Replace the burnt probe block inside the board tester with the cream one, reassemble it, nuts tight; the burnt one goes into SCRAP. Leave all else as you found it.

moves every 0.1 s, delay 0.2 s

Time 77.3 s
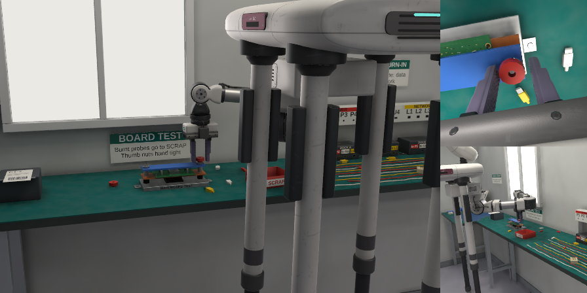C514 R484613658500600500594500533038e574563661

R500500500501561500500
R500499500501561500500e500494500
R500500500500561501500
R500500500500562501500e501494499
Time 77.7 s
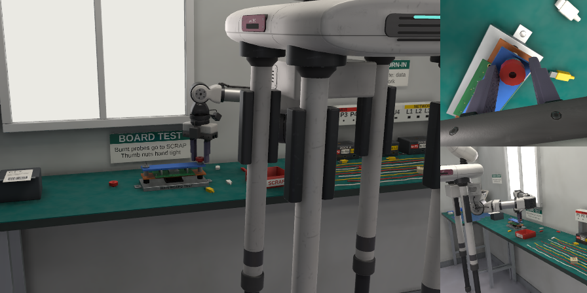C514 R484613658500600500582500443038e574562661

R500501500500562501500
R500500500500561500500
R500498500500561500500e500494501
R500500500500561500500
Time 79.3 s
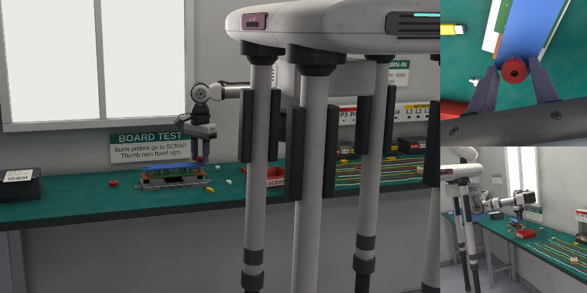C514 R484613658500600500431500573038e574553660

hold
R500500499500500500500
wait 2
R501500499500476500500
R501500499500453500500e501505500
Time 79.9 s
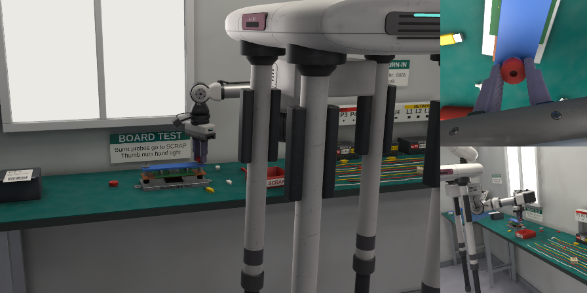C514 R484613658500600500436500577027e574552660

R501500499500439499500
R501500499500438499500
R501500499500438499500e499507501
R501500499500438499500
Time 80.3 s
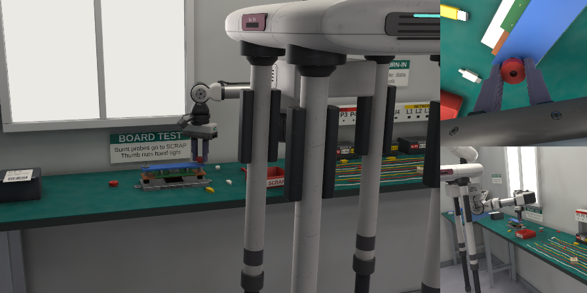C514 R484613658500600500407500537027e574554660

R501500499500437499500e500502500
R501500499500437498500
R502500499500438498500
R502500499500438498500e498505501
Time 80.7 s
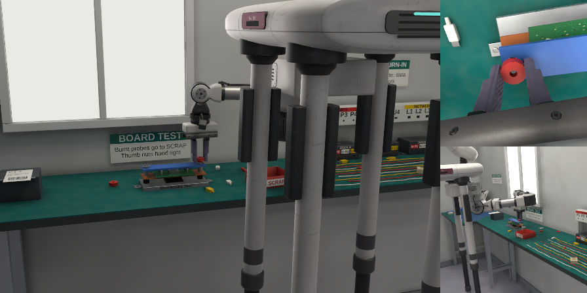C514 R484613658499600500411499455027e575557660

R502500499500438499500
R502500499501437499500e500500500
R502500500501437498500
R502500500501438498500
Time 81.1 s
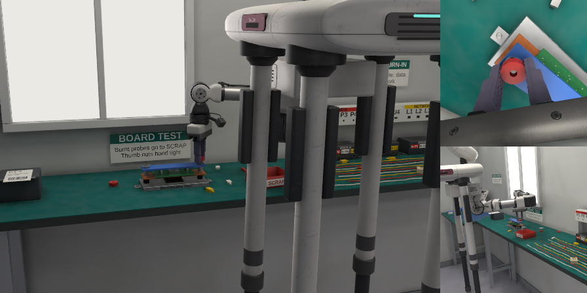C514 R484613658499600499475499403027e574559661

R502500500501438499500e500503500
R502500500500438499500
R502500500500438499500
R502500500501438499500e500502500
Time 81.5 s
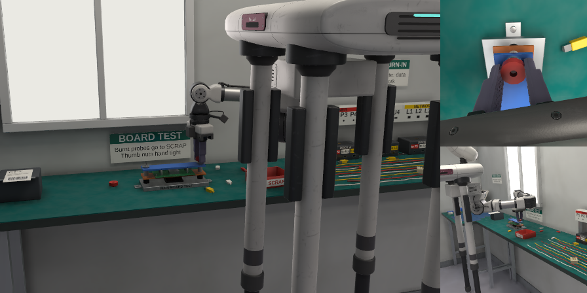C514 R484613658499600500556500417027e574561661

R502500500501437499500
R502500500501437499500e498501500
R501500500500438499500
R501500500500438499500e499502501
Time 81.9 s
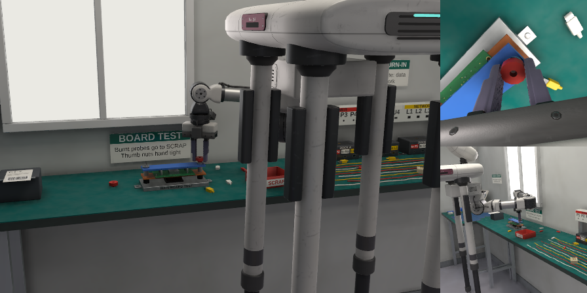C514 R484613658499600500597501476027e574562661

R501500500501438499500
R501500500501438499500e499499501
R501500500501438499500
R501500500501442499511
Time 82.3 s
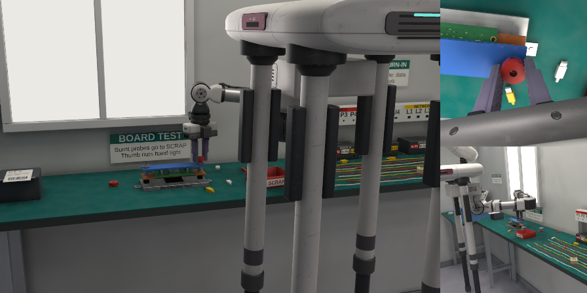C514 R484613658499600500575501566027e574564661

R501500500501462499500
R501500500501484499500
hold
R500500500500504499500e499494501
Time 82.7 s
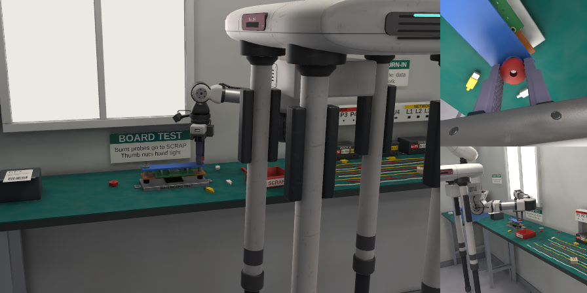C514 R484613658499600499512501599028e574565661

R500501500500524500500e499494501
R500500500500545500500
R500500500501558500500
R499500500501561500500e501496500
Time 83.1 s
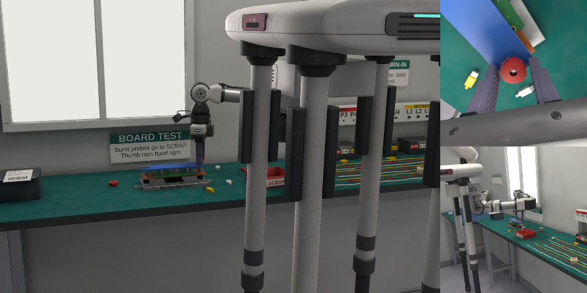C514 R484613658500600500513500599038e574563661

R500500500501561501500
R500499500500561501500
R500499500500561501500e499498500
R499500500500562500500
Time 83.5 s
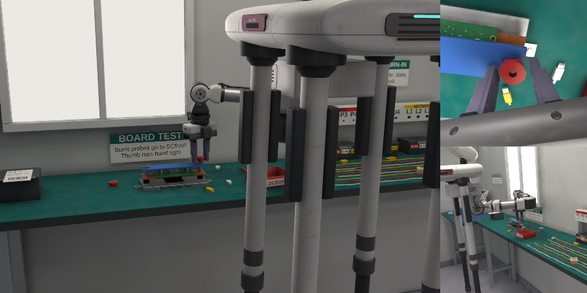C514 R484613658500600500579499561038e574562661

R500500500500562500500
R500501500500561501500
R500500501501561501500e502492499
R500500500501561500500
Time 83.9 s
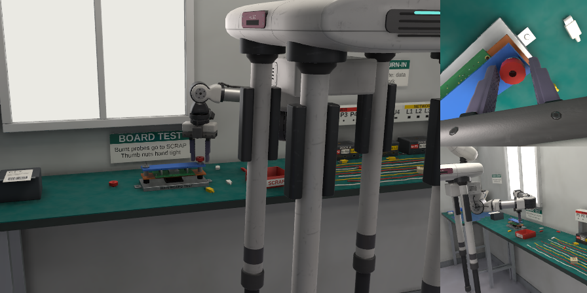C514 R484613658500600500596500471038e574562661

R500500500500561500500e499491500
R500499500500561501500
R500500500500562501500e502493499
R500501500500562501500
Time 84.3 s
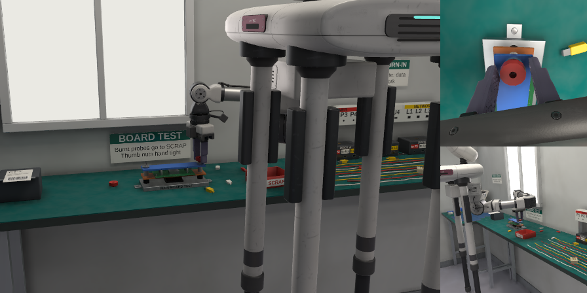C514 R484613658500600500542500409038e574560661

R500500500500561500500
R500498500500561500500e501493500
R500500500500561501500
R500500500500561501500e502492499
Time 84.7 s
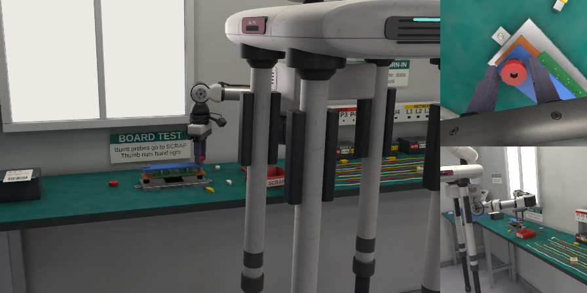C514 R484613658500600500469500405038e574558660

R500501500500561501500
R500500500500562500500
R500500500500562500500e499495500
R500500500500561500500
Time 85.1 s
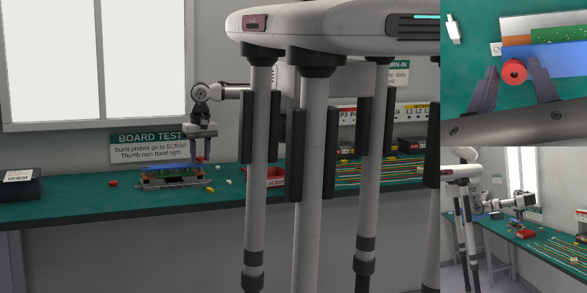C514 R484613658500600500405500469038e574556660

R500500500501561501500e501491499
R500500500501557501462
R500500500500538500500
R500500500500516500500
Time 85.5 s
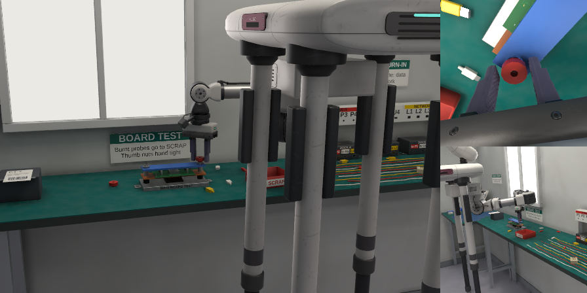C514 R484613658500600500414500551038e574554660

hold
hold
hold
hold
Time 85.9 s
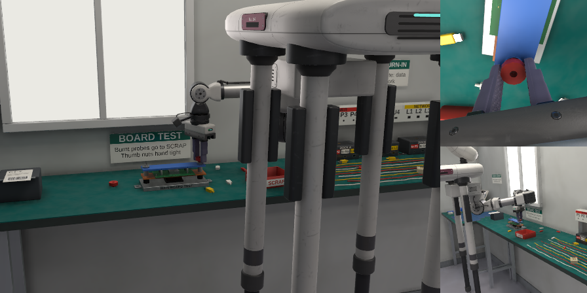C514 R484613658500600500436500577027e574553660

hold
R501500500500476500500e500501500
R501500500499453500500
R501500499499439499500e502504500
R501500499500438499500
R501500499500438499500
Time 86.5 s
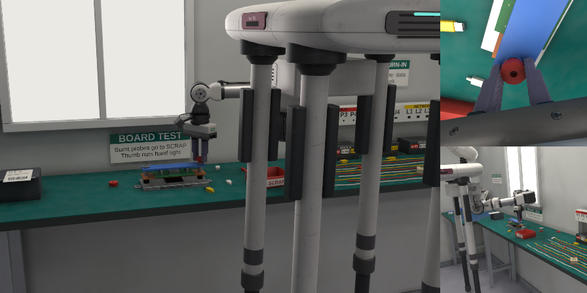C514 R484613658500600500422500563027e574553660

R501500499500438499500e498507501
R501500499500438498500
R501500499500438498500e498503501
R501500499500438498500
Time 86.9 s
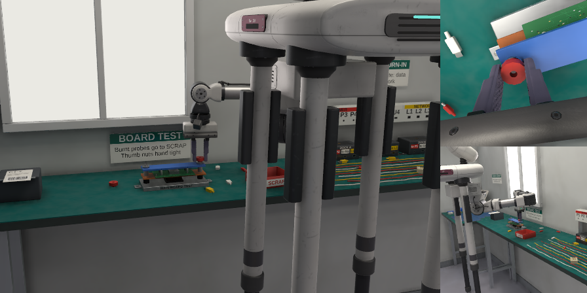C514 R484613658499600500401499484027e575556660

R501500500500438498500e499504501
R501500500500438498500
R501500500500438499500e500501500
R501500500500438499500
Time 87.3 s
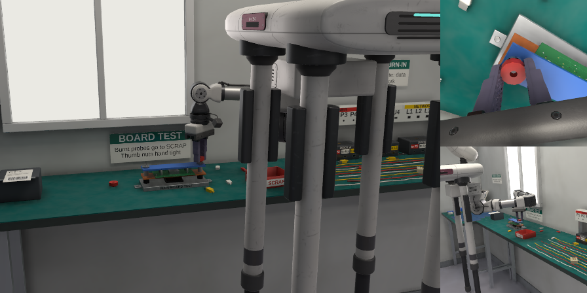C514 R484613658499600500456499410027e574559661

R501500500500439499500
R501500500501439499500e501502500
R501500500500439499500
R501500500500438499500e499501501
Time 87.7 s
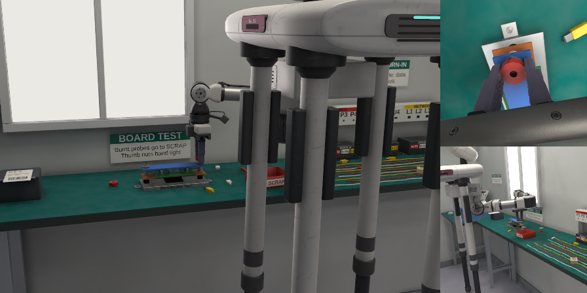C514 R484613658499600500538500408027e574561661

R501500500500438499500
R501500500500439499500
R501500500500439499500
R501500500500439499500e499501501
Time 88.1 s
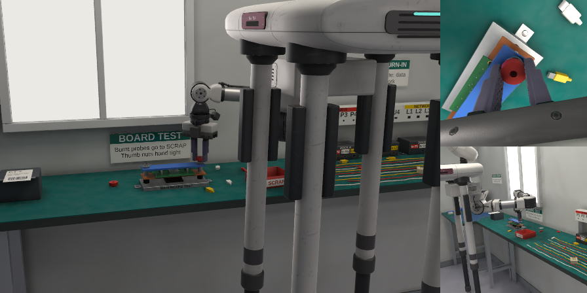C514 R484613658499600500591500458027e574561661

R501500500501438499500
R501500500501438499500e499499501
R501500500501439499500
R501500500501439499500e499498501
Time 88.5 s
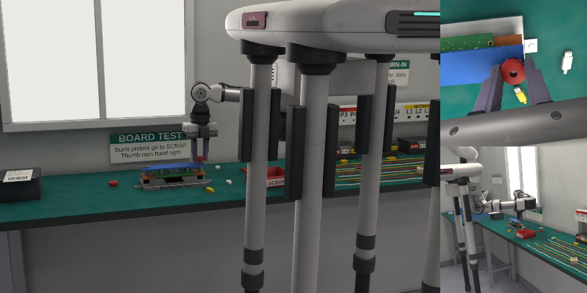C514 R484613658499600499587501549027e574563661

R501500500501442499511
R501500500501462499500
R501500500501484499500
hold
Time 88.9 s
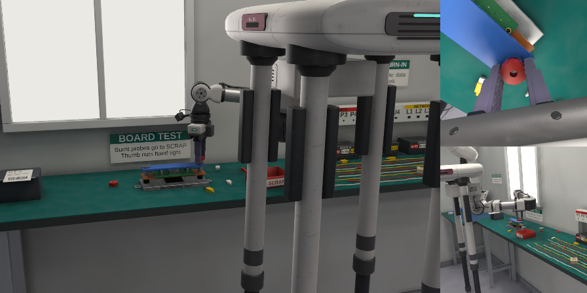C514 R484613658499600499522501597027e574564661

hold
hold
R500500500500504500500
R500500500500524500500
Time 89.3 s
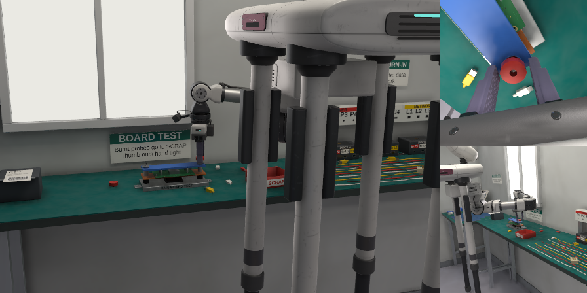C514 R484613658500600500508500600038e574564661

R500500500500547500500e500497501
R500500500500560500500
R500500500500563500500e500496501
R500500500500563501500
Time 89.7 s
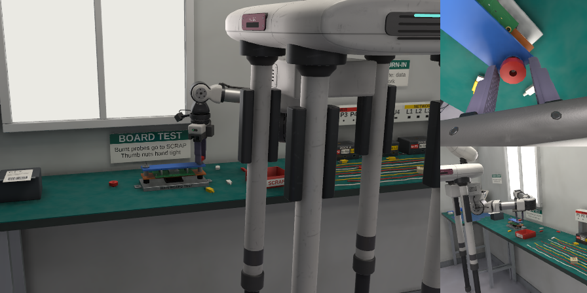C514 R484613658500600500538500592038e574564661

R500500500501563501500
R500500500501563500500
R500500500500564500500
R500500500500564501500
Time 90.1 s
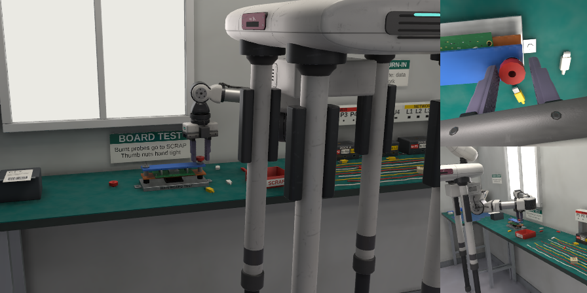C514 R484613658500600500595500531038e574564661

R500500500500563501500
R500500500500563500500
R499500500500563500500
R499500500500563500500
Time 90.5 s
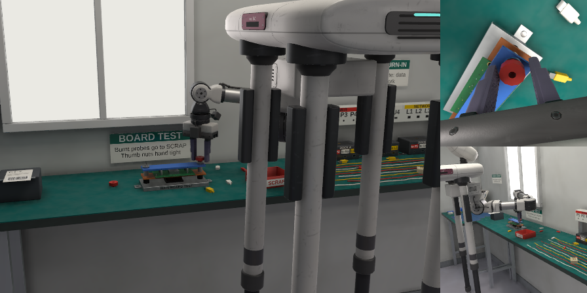C514 R484613658500600500584500446038e574565661

R500500500501563501500
R500500500501563500500
R500500500500563500500
R500500500500564501500
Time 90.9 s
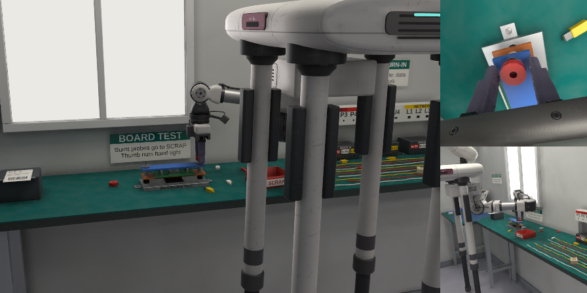C514 R484613658500600500514500401038e573567661

R500500500500560501462
R500500500500539501500
R500500500500516500500
hold
